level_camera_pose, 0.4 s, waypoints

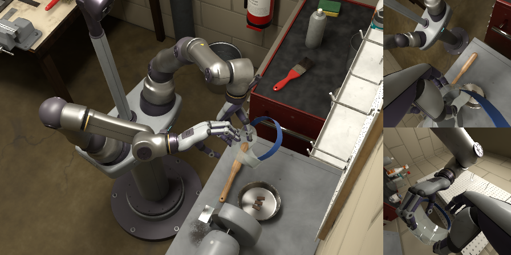R 16 1198 705, 80 58 -13, 59 -73 35, 82, tips 17 2 137, 27 101 138, 6 101 138, -16 102 134. L 71 1261 761, 36 69 -63, 70 -64 -31, 40, tips 17 -21 137, 25 -76 138, 6 -78 138, -14 -78 134. Camera 2432, -6 84 54, 100 7 0
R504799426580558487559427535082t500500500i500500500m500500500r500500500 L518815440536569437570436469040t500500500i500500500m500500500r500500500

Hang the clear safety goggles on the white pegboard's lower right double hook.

R505799425580557484558430542082i500500499 L517815440535569437570436468025t499482496i499509498m500506499r500503499
